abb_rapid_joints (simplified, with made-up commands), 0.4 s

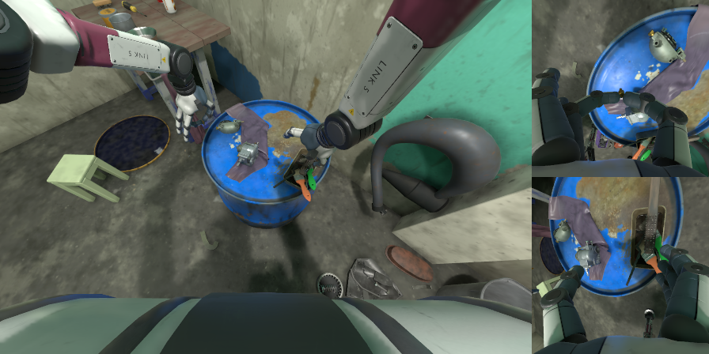R joints 168 -14 7 119 165 -20 -28, 671 -115 221, 46 16 -87, -41 -84 -36, 109, tips 0 -64 145, 23 63 147, 0 62 147, -23 62 147. L joints 137 17 37 58 128 51 -21, 818 236 174, 8 0 -100, 69 -72 6, 3, tips 0 13 129, 23 -87 140, 0 -8 130, -23 -86 141. Torso joints 11. Camera 329 0 665, 47 0 -88, 1 -100 0
T_ROB_R: MoveAbsJ [168.3,-14.4,6.7,119.3,164.8,-20.2,-28.4], v10, fine, tool0;
T_ROB_R: g_MoveTo 108.9;
T_ROB_R: Set_thumb [0.0,-64.1,145.4];
T_ROB_R: Set_index [23.0,62.5,147.0];
T_ROB_R: Set_middle [0.0,62.5,147.0];
T_ROB_R: Set_ring [-23.0,62.5,147.0];
T_ROB_L: MoveAbsJ [136.9,17.1,37.2,57.6,127.5,51.3,-21.2], v10, fine, tool0;
T_ROB_L: g_MoveTo 3.1;
T_ROB_L: Set_thumb [0.0,12.8,129.1];
T_ROB_L: Set_index [23.0,-86.5,140.5];
T_ROB_L: Set_middle [0.0,-8.1,130.2];
T_ROB_L: Set_ring [-23.0,-86.4,140.9];
Set_torso [10.9];

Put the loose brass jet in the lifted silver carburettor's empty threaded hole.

T_ROB_R: g_MoveTo 109.5;
T_ROB_R: Set_thumb [0.0,-64.4,145.3];
T_ROB_R: Set_index [23.0,62.8,146.9];
T_ROB_R: Set_middle [0.0,62.8,146.9];
T_ROB_R: Set_ring [-23.0,62.8,146.9];
T_ROB_L: MoveAbsJ [136.9,17.1,37.1,57.3,127.7,51.6,-20.3], v10, fine, tool0;
T_ROB_L: g_MoveTo 0.2;
T_ROB_L: Set_thumb [0.0,11.0,127.8];
T_ROB_L: Set_index [23.0,-86.6,140.4];
T_ROB_L: Set_middle [0.0,-4.7,128.3];
T_ROB_L: Set_ring [-23.0,-86.1,141.1];
